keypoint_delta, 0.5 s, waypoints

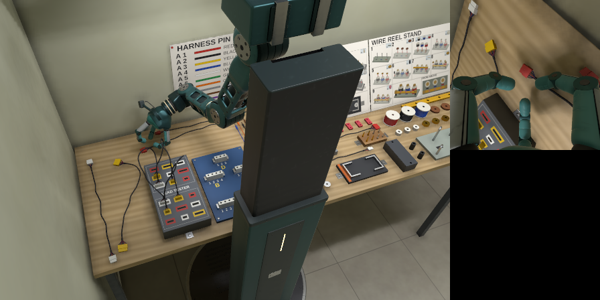R -270 1103 1015, -43 87 -26, 75 50 43, 35, tips 0 -26 137, 23 13 137, -22 13 136. Base. Camera 1924, 1 75 67, 100 -2 0

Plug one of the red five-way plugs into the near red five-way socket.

R470534491497499500503503505t500500500i500500500m500500501
